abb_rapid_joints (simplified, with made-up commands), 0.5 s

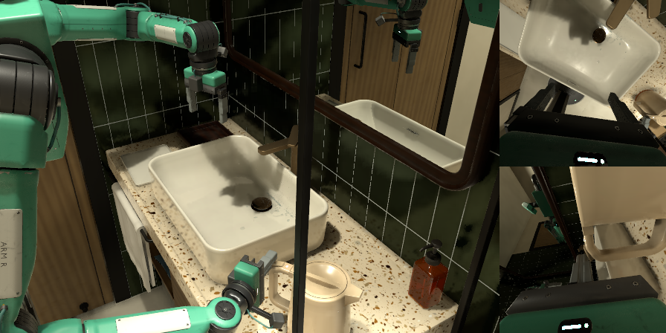R joints -20 24 5 96 130 -40 -19, 493 -318 1010, 81 59 -1, -1 -1 -100, 0. L joints 74 32 -80 113 78 -97 105, 502 90 1194, 0 0 -100, 44 -90 0, 105. Torso joints 899. Base. Camera 138 -1040 1746, 33 78 -52, 91 -41 -3
T_ROB_R: MoveAbsJ [-20.0,24.2,5.4,96.0,129.6,-39.8,-19.2], v10, fine, tool0;
T_ROB_R: g_MoveTo 0.0;
T_ROB_L: MoveAbsJ [73.8,32.3,-79.6,112.9,77.6,-96.8,104.8], v10, fine, tool0;
T_ROB_L: g_MoveTo 105.3;
Set_torso [898.5];
Set_base [0.0,0.0,0.0];

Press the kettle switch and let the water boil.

T_ROB_R: MoveAbsJ [-27.8,27.5,11.2,102.9,132.6,-40.7,-17.0], v150, fine, tool0;
T_ROB_R: g_MoveTo 11.0;
T_ROB_L: MoveAbsJ [73.9,32.3,-79.6,113.0,77.6,-96.9,104.8], v10, fine, tool0;
Set_base [0.0,-0.1,0.0];
